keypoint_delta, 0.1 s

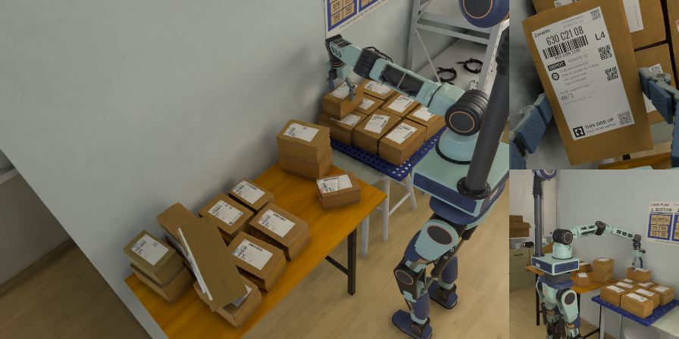R 240 1107 1613, 12 99 12, 68 0 -73, 106. Base. Camera 2027, -11 68 72, 99 16 0

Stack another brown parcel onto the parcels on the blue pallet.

R500500500490500511510500489 B500500500
